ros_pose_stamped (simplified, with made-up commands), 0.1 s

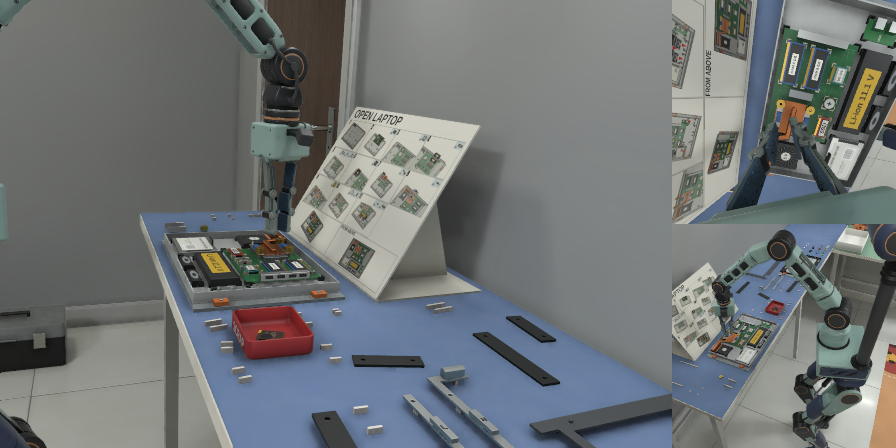R 551 -104 66, 1 0 -100, -99 -17 -1, 22. Base. Camera -89 -987 329, 65 73 -23, 76 -65 7
pose: {position: {x: 0.5514, y: -0.1036, z: 0.0659}, orientation: {x: -0.763, y: 0.646, z: -0.003, w: 0.003}}
gripper: {position: 0.0220}
base: {forward: 0.0000, left: 0.0000, turn_left: 0.000}

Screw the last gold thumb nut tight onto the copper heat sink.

pose: {position: {x: 0.5485, y: -0.0538, z: 0.0678}, orientation: {x: -0.871, y: 0.491, z: -0.002, w: 0.003}}
gripper: {position: 0.0215}
base: {forward: -0.0001, left: -0.0001, turn_left: 0.000}
